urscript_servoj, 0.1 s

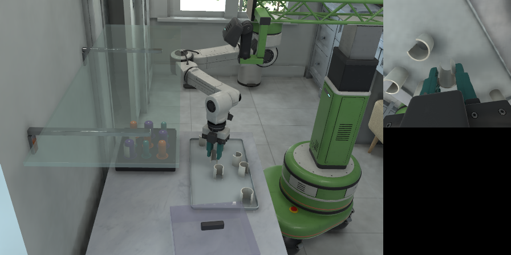R joints -9 87 -97 122 84 -86 68, 554 410 73, 0 1 -100, 89 -46 -1, 29. Torso joints 287. Base. Camera 678 1599 929, -2 -85 -53, -100 1 3
servoj([-0.1506, 1.5168, -1.6843, 2.1226, 1.4615, -1.4939, 1.1821])
rq_move(175)
set_torso([0.287])
set_base([0.000, 0.000, 0.0000])

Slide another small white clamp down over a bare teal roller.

servoj([-0.0516, 1.5675, -1.6335, 2.1507, 1.5333, -1.5123, 1.1064])
rq_move(255)
set_base([0.000, 0.000, 0.0001])
